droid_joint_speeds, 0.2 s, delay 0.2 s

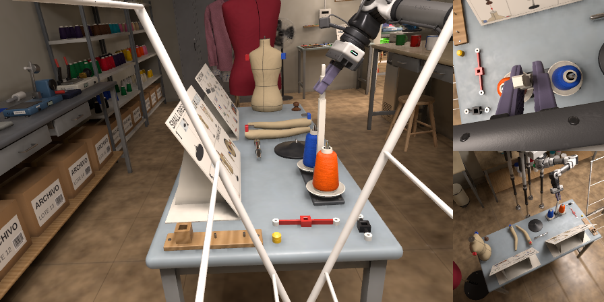R joints -33 106 71 116 100 86 -68, 718 -229 282, 56 -17 -81, -30 -95 0, 12. Torso joints 602. Base. Camera 1159 506 467, -22 -90 -38, -96 27 -8

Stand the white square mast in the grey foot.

[-0.01, -0.01, -0.01, 0.02, 0.01, -0.01, -0.02, 0.77, 0.000, 0.000, 0.000, 0.00]
